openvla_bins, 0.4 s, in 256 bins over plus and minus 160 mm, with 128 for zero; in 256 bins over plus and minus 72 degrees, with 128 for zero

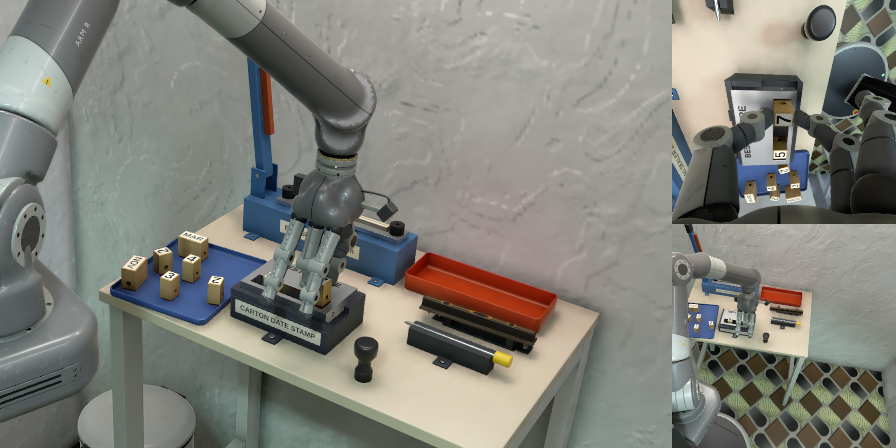R -20 82 1547, -11 91 40, -51 29 -81, 21, tips 0 -24 175, 30 95 176, 0 20 177, -30 105 172. Base. Camera 903, 7 -88 -46

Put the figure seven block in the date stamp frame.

128 133 131 128 128 128 10 128 128 128 128 128 128 128 128 128 128 128 128 128 128 128
